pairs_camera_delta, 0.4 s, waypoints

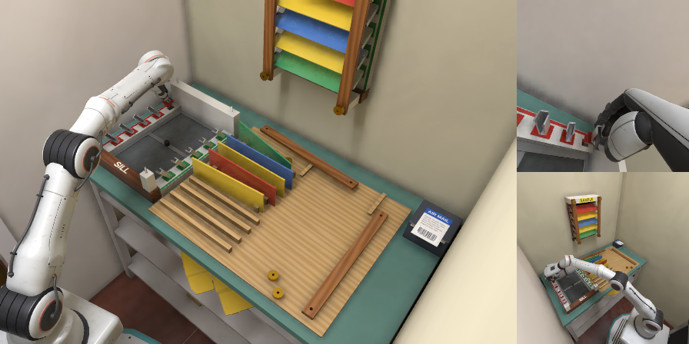R -348 -286 1552, 17 42 89, -52 -73 45, 9, tips 22 51 176, 34 86 178, 9 77 175, -15 61 80, -31 60 72. Base. Camera 1034, 2 -70 -72

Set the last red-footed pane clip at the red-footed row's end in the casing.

position x=+1 y=+2 z=+3 rotation rx=+0.4 ry=+0.0 rz=+0.0 grip=-9 thumb thumb_x=+4 thumb_y=+12 thumb_z=-3 index index_x=-2 index_y=-13 index_z=-4 middle middle_x=+0 middle_y=+1 middle_z=+0 ring ring_x=+0 ring_y=+0 ring_z=+0 little little_x=+1 little_y=+0 little_z=+0 | base forward=+0 left=+0 turn_left=+0.0
